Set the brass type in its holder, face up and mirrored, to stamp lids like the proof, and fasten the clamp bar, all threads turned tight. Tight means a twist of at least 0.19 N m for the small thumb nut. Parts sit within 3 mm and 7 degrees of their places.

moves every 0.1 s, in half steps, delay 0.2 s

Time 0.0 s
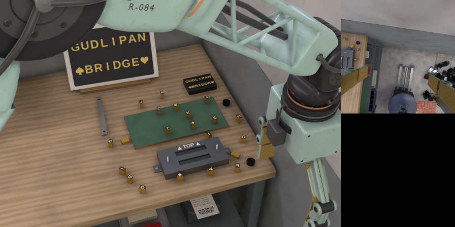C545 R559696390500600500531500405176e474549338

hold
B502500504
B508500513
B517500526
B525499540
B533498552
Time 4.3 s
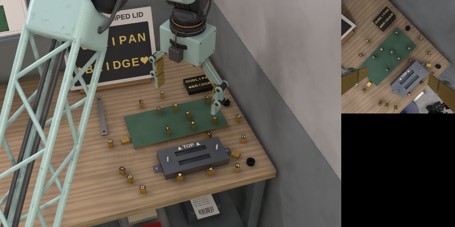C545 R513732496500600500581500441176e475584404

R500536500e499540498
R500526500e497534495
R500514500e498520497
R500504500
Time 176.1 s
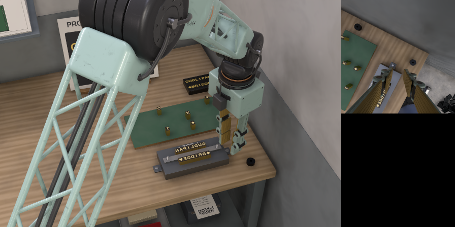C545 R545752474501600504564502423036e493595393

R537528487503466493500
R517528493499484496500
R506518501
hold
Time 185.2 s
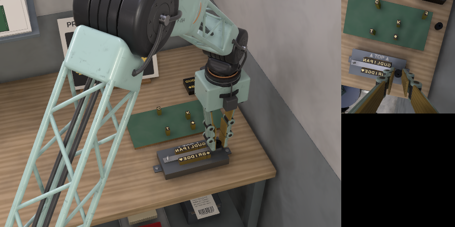C545 R535756479500600500595500531023e488597399

R498498501498580501500
R498498501500580500500
R500498500501578502500
R500498500501578502500
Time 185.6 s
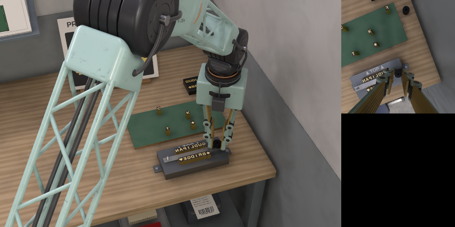C545 R534756479500600500596500471023e488598399

R500498500500580500500
R498498501500580500500
R498498501500580500500
R500498500500580500500
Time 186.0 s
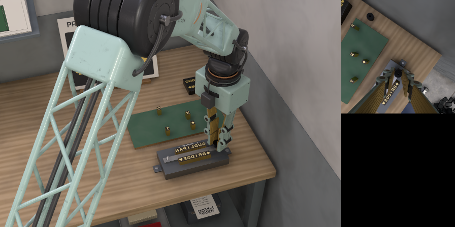C545 R534756479500600500563500422023e488597399

R500498500501580502500
R500498500500580500500
R498498501500578500500
R498498501500578500500
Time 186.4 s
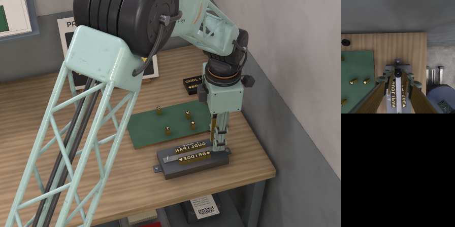C545 R534756479500600500515500401023e488597399

R500498500501580502500
R500498500501580502500
R500498500501580502500
R498498501500580500500
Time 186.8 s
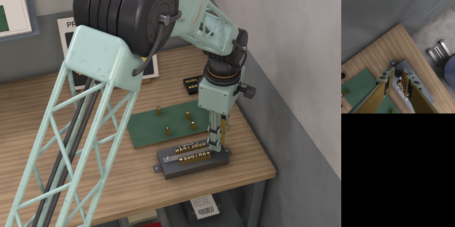C545 R534756479500600500450500414023e488597399

R498498501498580501500
R500498500498580501500
R500498500501578502500
R500498500501578502500
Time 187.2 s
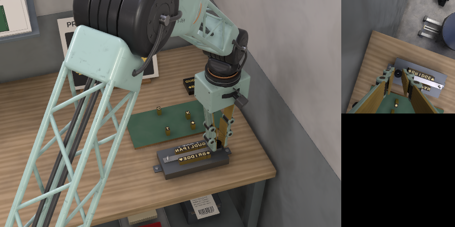C545 R535756479500600500409500458023e488598399

R500498500500572500500
R498498501500562500500
R498498501500538500500
R500498500500514500500
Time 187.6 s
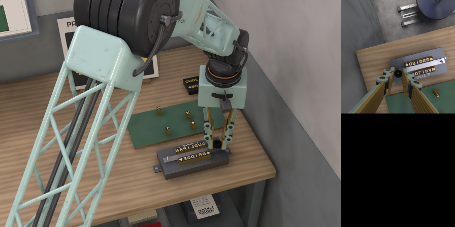C545 R535756479500600500401500514023e488597399

hold
hold
hold
R498498501500500500510
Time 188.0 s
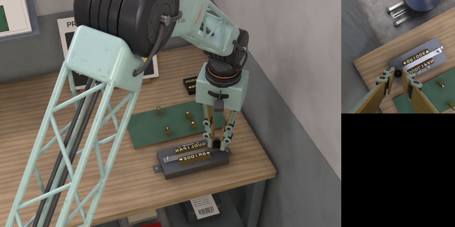C545 R535756479500600500405500531023e488597399

R498498501500500500508
hold
R500498500
R500500500500498500500
R502500499500480500500
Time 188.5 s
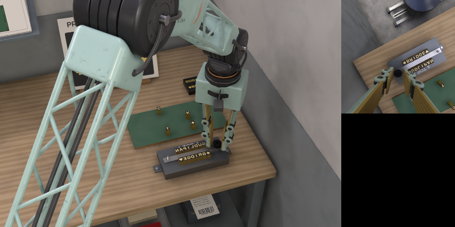C545 R534756479500600500405500531033e488597399

R500500500500458500500
R500500500500438500500
R500500500500426500500
R500500500500420500500
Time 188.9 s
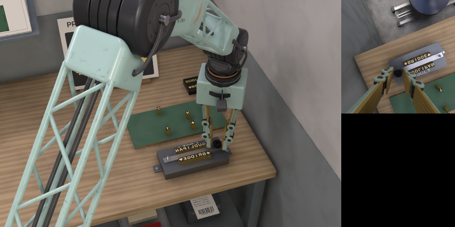C545 R534756479500600500401500516032e488597399

R500500500500420500500
R500500500500422500500
R500500500500420500500
R500500500500420500500
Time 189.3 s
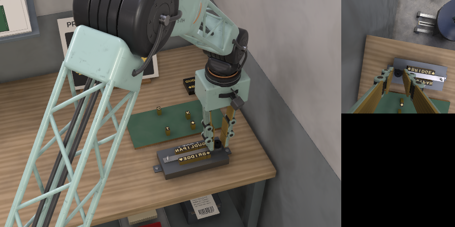C545 R534756479500600500409500459032e488597399

R500500500500420500500
R500500500500422500500
R500500500500422500500
R500500500500420500500
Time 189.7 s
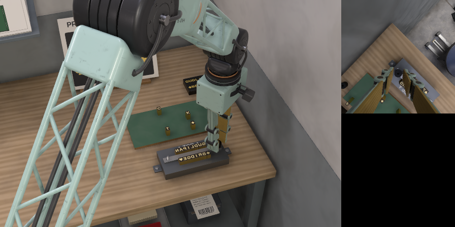C545 R534756479500600500448500415032e488597399

R500500500500420500500
R500500500500422500500
R500500500500422500500
R500500500500420500500
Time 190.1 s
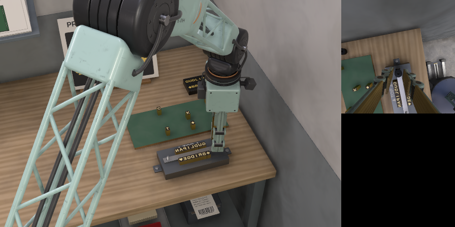C545 R534756479500600500505500400032e488597399

R500500500500420500500
R500500500500420500500
R500500500500420500500
R500500500500422500500
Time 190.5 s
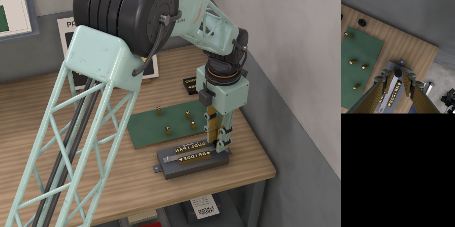C545 R534756479500600500561500421032e488597399

R500500500500422500500
R500500500500420500500
R500500500500420500500
R500500500500420500500
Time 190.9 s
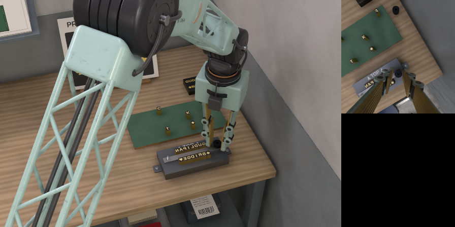C545 R534756479500600500595500469032e488597399

R500500500500422500500
R500500500500422500500
R500500500501420502500
R500500500501420502500
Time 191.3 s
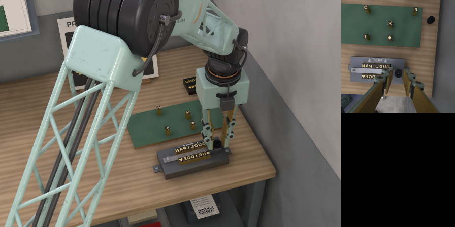C545 R534756479500600500596500529032e488598399

R502500499502420499500
R500500500502422499500
R500500500500422500500
R500500500500420500500
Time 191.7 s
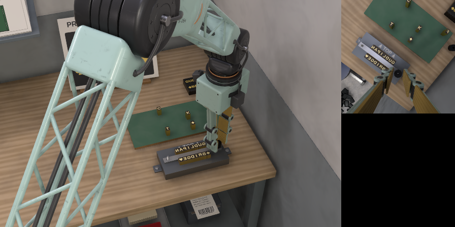C545 R534756479499600500562500578032e488597399

R500500500500420500500
R500498500500420500500
R500500500500420500500
R500500500502422499500
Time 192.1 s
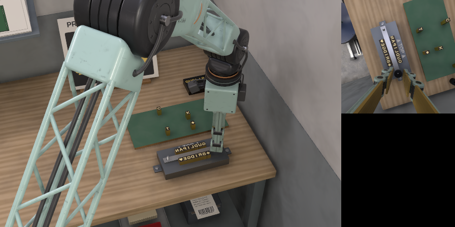C545 R534756479499600500507500600032e488597399

R500500500502422499500
R500500500500428500500
R500500500500438500468
R500500500500462500500
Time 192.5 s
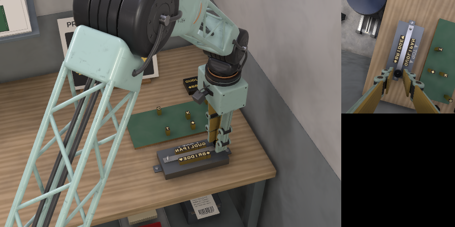C545 R534756479500600500450500586032e488597399

R500500500500486500500
hold
R501500502500502500500
R501500502500520500500
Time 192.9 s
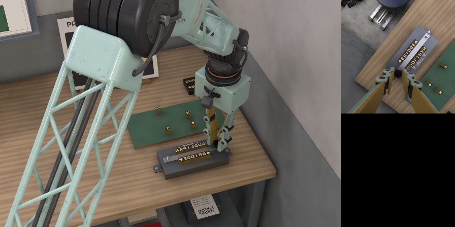C545 R534756479500600500426500567024e488597399

R501500502500544500500
R500500500500564500500
R500500500500576500500
R500500500500580500500
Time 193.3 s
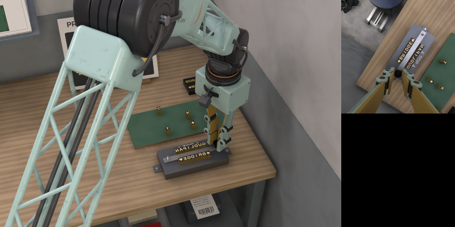C545 R534756479500600500437500578024e488597399

R501500502500580500500
R500500500500580500500
R500500500500580500500
R500500500500580500500
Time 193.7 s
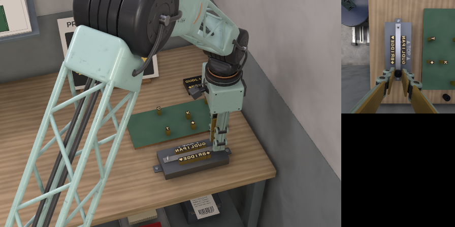C545 R534756479500600500490500600024e488597399

R500500500498578501500
R500500500498578501500
R500500500500580500500
R500500500500580500500
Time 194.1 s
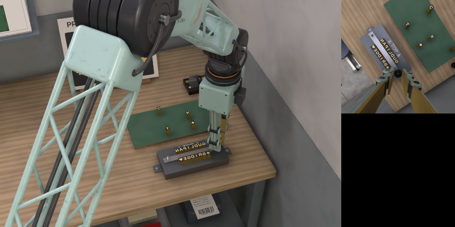C545 R534756479500600500548500588024e488597399

R500500500498580501500
R500500500498580501500
R500500500500580500500
R500500500501580502500
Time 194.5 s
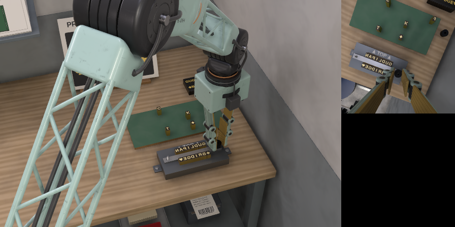C545 R534756479500600500590500544024e488597399

R500500500501578502500
R500500500498578501500
R500500500498580501500
R500500500501580502500
